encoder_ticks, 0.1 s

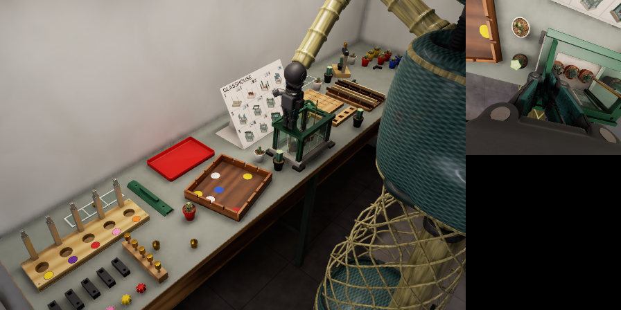R joints 121 6 50 118 -74 -47 92, 546 104 195, 1 -1 -100, 4 -100 1, 7. Torso joints 806. Base. Camera -307 1243 1134, 57 -54 -62, -69 -72 0
3420,2121,2616,3388,1204,1514,3093,7,806,0,0,2048

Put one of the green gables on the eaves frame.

3413,2122,2615,3381,1211,1512,3083,20,806,0,0,2048
